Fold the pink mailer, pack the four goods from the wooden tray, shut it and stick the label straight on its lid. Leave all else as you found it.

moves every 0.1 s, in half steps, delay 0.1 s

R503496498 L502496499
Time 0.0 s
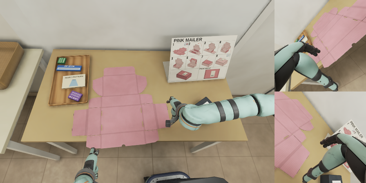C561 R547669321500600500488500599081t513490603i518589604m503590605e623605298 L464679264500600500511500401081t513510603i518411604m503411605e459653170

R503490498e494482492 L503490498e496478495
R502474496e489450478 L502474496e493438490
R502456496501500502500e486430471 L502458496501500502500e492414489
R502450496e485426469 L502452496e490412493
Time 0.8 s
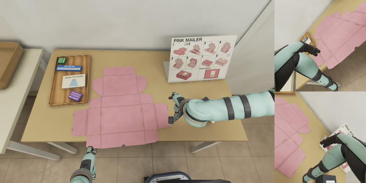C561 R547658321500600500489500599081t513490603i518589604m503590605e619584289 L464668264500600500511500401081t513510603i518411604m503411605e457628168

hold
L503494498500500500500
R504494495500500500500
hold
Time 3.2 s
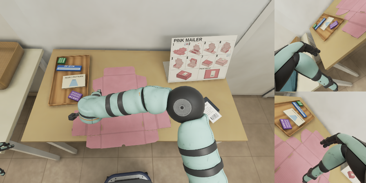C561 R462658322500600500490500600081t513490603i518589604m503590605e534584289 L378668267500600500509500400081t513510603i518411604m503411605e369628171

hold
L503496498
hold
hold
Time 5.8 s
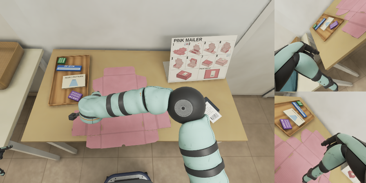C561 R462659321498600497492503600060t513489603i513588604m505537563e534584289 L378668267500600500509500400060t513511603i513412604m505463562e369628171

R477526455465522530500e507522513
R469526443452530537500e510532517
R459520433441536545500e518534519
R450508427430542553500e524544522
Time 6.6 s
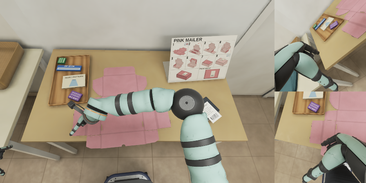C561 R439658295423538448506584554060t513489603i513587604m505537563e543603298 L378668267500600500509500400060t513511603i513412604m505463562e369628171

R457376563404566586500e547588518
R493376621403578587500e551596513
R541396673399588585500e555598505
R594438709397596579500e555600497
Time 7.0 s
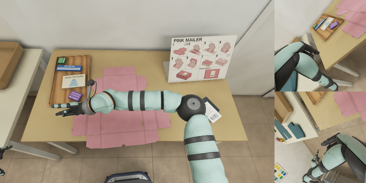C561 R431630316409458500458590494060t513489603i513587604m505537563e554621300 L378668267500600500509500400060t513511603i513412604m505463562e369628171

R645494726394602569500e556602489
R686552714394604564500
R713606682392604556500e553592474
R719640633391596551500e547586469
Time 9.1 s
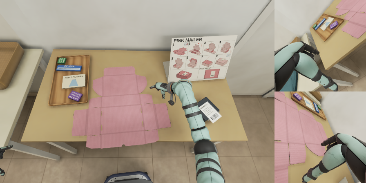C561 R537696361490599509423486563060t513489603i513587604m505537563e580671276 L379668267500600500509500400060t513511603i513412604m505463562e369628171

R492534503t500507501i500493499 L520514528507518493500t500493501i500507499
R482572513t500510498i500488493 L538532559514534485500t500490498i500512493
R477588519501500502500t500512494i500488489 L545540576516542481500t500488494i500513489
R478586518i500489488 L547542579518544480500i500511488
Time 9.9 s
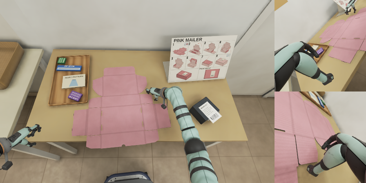C561 R532717365489599509423486563032t513507598i513567592m505537563e571674277 L396684296529595513459524412032t513493598i513433591m505463562e365647199

Rt499501493 L555536583517538486500t499499493
Rt500503495 L556534585511530492500t500497495
Rt500505497 L560532587506518505500t500495497
Rt500501500i500498500 L563528588502506516500t500499500i500502500
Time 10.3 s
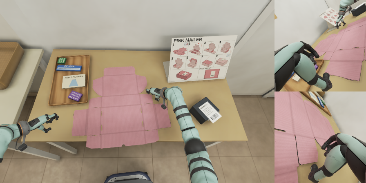C561 R532717365489599509424486563029t513510591i513566591m505537563e571674277 L408692315537592512442533426029t513490591i513434591m505463562e372662222

Rt500505500i501493498m500500498 L565524586500498520500t500495500i501507498m500500499
Rt500502500i500499500m500500499 L563524588500496520500t500498500i500499500m500501500
Ri500502500m500500501 L562524589500496520500i500498500m500500501
Rm500500501 L563524588498496521500m500500501
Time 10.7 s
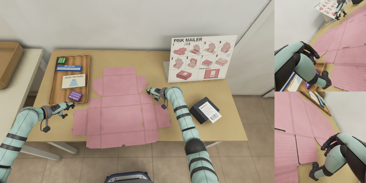C561 R532717365489599509424486563024t513513591i514564591m505537562e571674277 L421699335524597511438524425025t513487591i513436591m505464562e380664243

L563528588499496523500
L558538584499496523500
L540560565501498514500
L520580542
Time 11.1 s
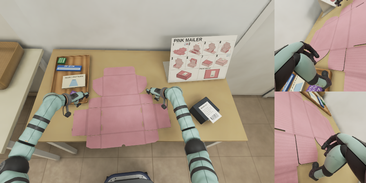C561 R532717365489599509424486563025t513513591i513565591m505537563e571674277 L432709353510599510437514424025t513487591i514435591m505463563e396664260

L508558519
L502520503
hold
hold
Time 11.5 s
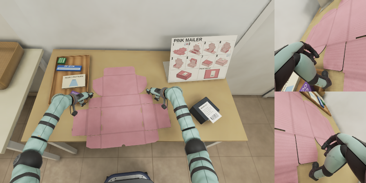C561 R532717365489599509423486563025t513513591i513565591m505537563e571674277 L432717355510599511437514424025t513487591i514435591m505463563e401666263

hold
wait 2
R500494497 L502494496
hold
hold
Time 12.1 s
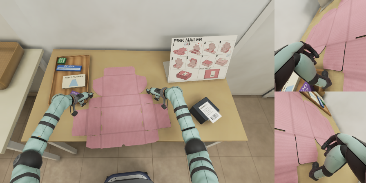C561 R532717365489599509423486563025t513513591i513565591m505537563e571674277 L433717355509599511437514424025t513487591i514435591m505463563e401666263

hold
R502516499 L502516499
R502534499 L503536498
R502530499 L503530498
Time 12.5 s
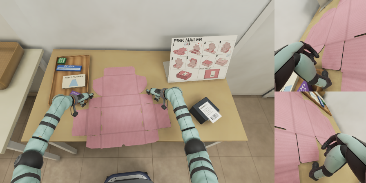C561 R532721365489599509423485563025t513513591i513565591m505537563e570674277 L433721355510599511437514424025t513487591i514435591m505463563e403667263

R500518497 L502516499
R499512496 L502510499
R499510496 L502510496
Lt501500500
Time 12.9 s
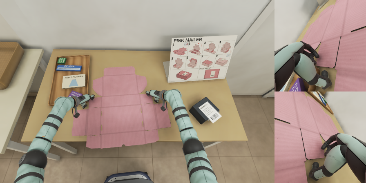C561 R532724365489599509424485563025t512514590i513565591m505537563e569674277 L433724355509599511437514424025t512486590i514435591m505463563e405668264

Rt501499500 L500508497498500501500
R500504500
Rt502499500 Lt503502501
R499504498t503498501 L502506499
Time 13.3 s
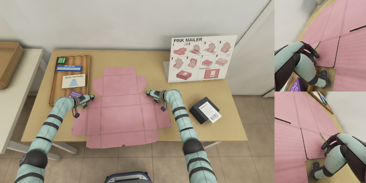C561 R532724365489599509423486563024t512514590i513565591m505537563e568674278 L433724355508599510437513424024t512486590i514435591m505463563e406668264

R493502497 L507504500
R486498498 L514502499t503502501
R483496497 L517500500
R486496498 L517498500
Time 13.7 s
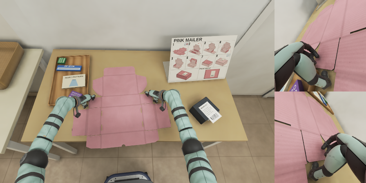C561 R530724365489599509423486563026t514512591i513565591m505537563e568674277 L435724356508599510437513424026t513487590i514435591m505463563e406668265

R490496497
Rt502501500 L510498497t504500500
Lt505499500
R496496498t504502499 L506498498
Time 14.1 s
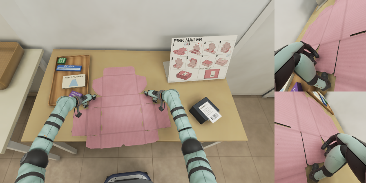C561 R529724365489599509423486563028t511511591i513565591m505537563e568674277 L436724356508599510437513424027t511489591i514435591m505463563e406668265

R496492498t504503499 L506494498t507498500
R496488498t505503499 L506490498
R495482496t505504499 L508484497t507497499
R494478495 L508478497
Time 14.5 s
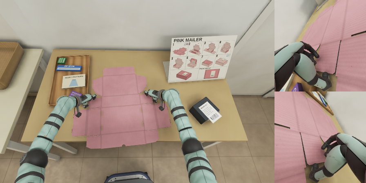C561 R530722365489599509423486562027t512511591i513565591m505537563e568674277 L436723356508599510437513424028t512490592i514435591m505463563e405668264

R492478496t506504498 L509476499t506496498
R490476497t506505498 L512476499t506495498
R488474497 L513474498
R486474498t506504498 L514472499t506495498
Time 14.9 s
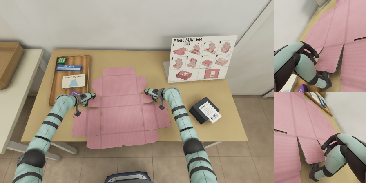C561 R529717365489599509423486562026t512512591i513565591m505537563e570674277 L436718356508599510436513424027t512489591i514435591m505463563e403666264

R483474497 L517474500t507495498
R483478497t507504498 L518476502
R482480498t506503499 L521480502
R480482497 L524482502t506497498
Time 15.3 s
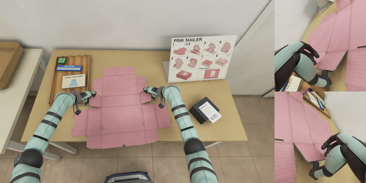C561 R527712364489599509423486562023t514515589i513565591m505537563e570673278 L438712356508599510437513424025t514486590i514435591m505463563e402665265

R479486498t505501500 L524484502
R483490500t505500500 L521490502t505498499
R504502499t504499500 L498504501t503499500
R528522502t502499501 L474522499502500499500t502501500
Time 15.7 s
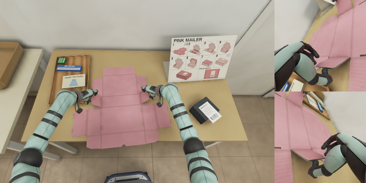C561 R525710364489599509423486562023t517516589i513565591m505537563e570673278 L440710356509599510437513424022t517484589i514435591m505463563e402664265

R538550502504502505500t501498501 L465550496506498495500t501501501
R536566501507502510500t500498501 L465568493510498493500t500502501
R520546498t499499500 L481546491t499502501
R508514497t498499500 L494514495t498502501
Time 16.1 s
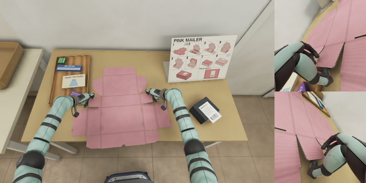C561 R532721365485598511424481563025t517514590i513565591m505537563e570675276 L434721356512598514437519424024t517486590i514435591m505463563e403669262

R502498496502500499500t497499500 Lt497501501
Rt497500500 Lt497501500
R500498497 L500498497
R496502498498500497500 L506502498497500502500
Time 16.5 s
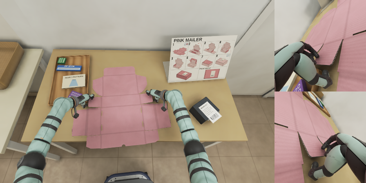C561 R532721365485598512424481562025t513513590i513565591m505537563e570675276 L433722355512598514438519424026t514487590i514435591m505463563e404669262

R488506497496500495500 L513506498495500504500
R479502495 L522502499
R475490496501500502500 L527490500502500499500
R475472496502500503500t501500500 L527472500503500498500t501500500i500499501
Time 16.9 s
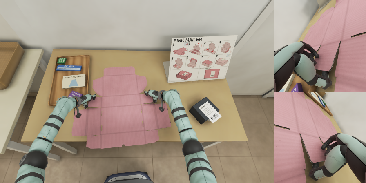C561 R528722365487599511424483563025t513513590i514565591m505537563e568675276 L438722356511599513437517424026t513487590i514435591m505463563e405669263

R476458495502500503500t500500501 L524456500505500496500t500499500
R474452494504500505500t501500500 L527452500505500496500
R468456493504500505500 L532456499503500498500t501500500
R463462492502500503500 L537460500503500498500t500500501
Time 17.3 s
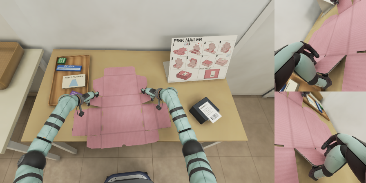C561 R522713364484598513425479562025t514513590i514565591m505537563e568676276 L444713356513598515438520424026t513487590i514434592m505463563e404668263

R458466493502500503500 L543466501503500498500t500500501
R455472493 L546474502503500498500t500499500
R453480492502500503500 L548480502
R450490492 L551490503503500498500
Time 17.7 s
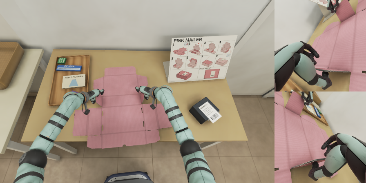C561 R512708363482597515425477562026t513513591i514565591m505537563e565676276 L454708357514597517438523425026t513488591i514434592m505463563e406667265

R450498492502500503500 L551500503
R451508493 L551508503503500498500
R454516494501500502500 L548516502
R458524493502500503500 L543524501502500499500
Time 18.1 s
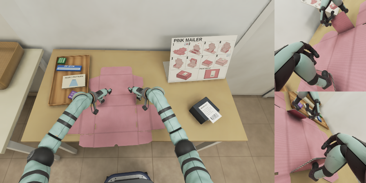C561 R501709362481597516425475561026t513512590i514565591m505537562e559676277 L465710358516597519438525425025t513487591i514434592m505463563e413669267

R463536492 L537532500503500498500
R468552493501500502500m500498500e483502500 L530540501
R476566495500502503500t506503500m500498500e490502500 L522542504502500499500
R493562497t508504500m500495500e494508495 L512528506t500501500
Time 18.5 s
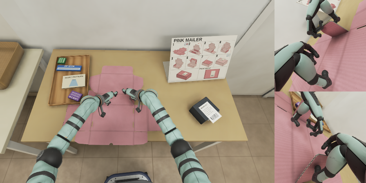C561 R493712361480596518424474560032t503510590i514565591m505544564e555675278 L472718358517596521439527426025t513487591i514434592m505463563e421671268

R511550502499504506500t512505500m500493497e503514488 L501506509502500499500
R534518505503502515500t515505500m501490497 L486472508507500493500
R556486506508504524500t516505500m501489495 L470444502513500488500
R571474506513504528500t515506499m501490495 L450440496517500486500
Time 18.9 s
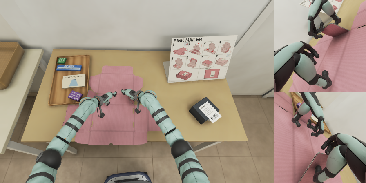C561 R497710362476595522426468558030t508511591i514566591m505541563e560677276 L468713359522594527441535428026t513487591i514434592m505463563e415673265

R576472502514502527500t512507497m501492498 L434450491517500486500
R579474500515502524500t509506497m501493498 L421466483519500486500
R579480500515502521500m501495498 L416480482519500486500
R564472500511502515500t501502499m500499499 L431474486512500489500
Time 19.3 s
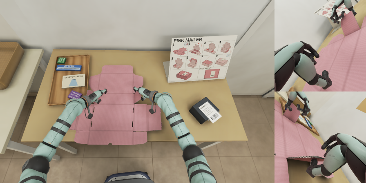C561 R513706363461586532433450554019t521517589i514566591m506531560e572681269 L453706357532586539445550433026t513487591i514434592m505463563e404675256

R546464502t495497501m499504502 L455464493505500494500
R526474501t493496502m499506503 L479472498
Rt494496502m500504501
R502496499m500502501
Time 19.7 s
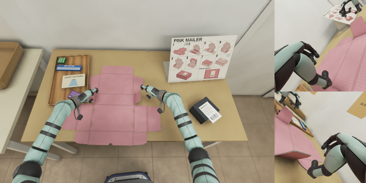C561 R520701364459585534435447554024t515514590i514566591m505536562e576680269 L446701357534585541446553435026t513487591i514434592m505463563e400674254

hold
Rt499500500
hold
R502498499499500498500 L518496484498502501500t499505501i499495502
R504498502496500495500 L548496463498504504500t499510508i499489509
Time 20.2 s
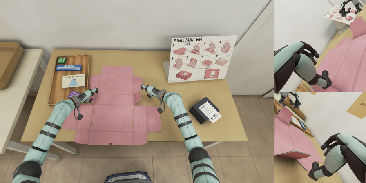C561 R519701364460585533434448554025t513513591i514566591m505536562e576680269 L448701355534585540446553435028t513488591i513433592m505463563e399674254

R507496503495500494500 L559496455495514511500t500513512i500485513
R507496503495500494500 L551496465488532521500t500515511i500488510
R508498504495500494500 L544500478483546527500t501509506
R508498504493500493500 L541504485481550531500t501505502i500498500
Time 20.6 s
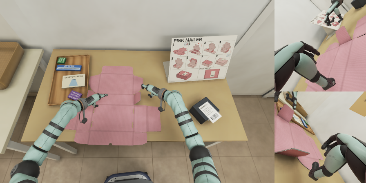C561 R521701365464588530432453556025t513513591i514566591m505536562e577677271 L459702348528592527426539445053t513505604i513415605m505463563e399670258

R508498504493500493500 L541506485481548531500t500501501
R508498504495500494500 L541508485481548531500t499501500
R507496503495500494500 L540512484484546529500
R506496501494500492500 L541522485486540525500
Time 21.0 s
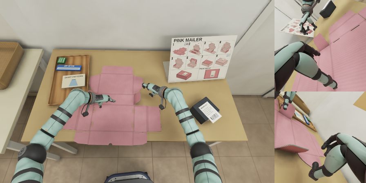C561 R523701366468591526430459558025t513513591i514566591m505536562e577675274 L467705344512599506405513472053t513506604i513418606m505463563e409661271

R506496501494500492500 L539542489490528520500
R505496504495500494500 L537568493
R505496504495500494500 L528570495500502503500
R505496504494500492500 L514552495
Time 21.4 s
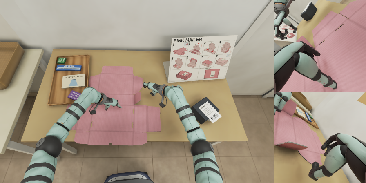C561 R525701367473594522428466560025t513513591i514566591m505536562e577672276 L475718343503600500401503485053t513507604i513418606m505463563e423661276

R504496502495500494500 L509528496500498500500
L518510494500496500500
L525508494502492499500i500496499
L528506495502492499500t502494502i501498500
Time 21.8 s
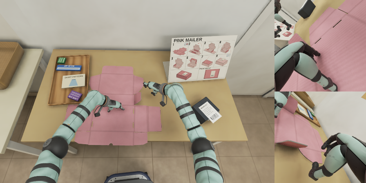C561 R525701367476595520427469560025t513513591i514566591m505536562e577671278 L479721342503600501402503482058t511512603i512419606m505463563e426662276

L530506493499492498500t502485504i500508502m500500498
L533506494499492498500t503476504i501518502m500500497
L534506493500492500500t503472504i501522501
L531510492500492500500t503479503i502514501m500500497
